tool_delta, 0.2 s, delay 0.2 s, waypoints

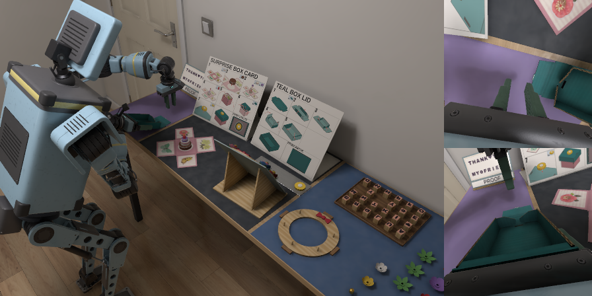R -408 1071 1572, 65 45 61, 68 1 -74, 102. L -284 1047 1687, -1 100 0, -74 0 -68, 27. Base. Camera 1917, -2 62 79, 100 3 0

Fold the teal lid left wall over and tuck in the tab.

R517501508500462501495 L500498516501500500500 B500500500
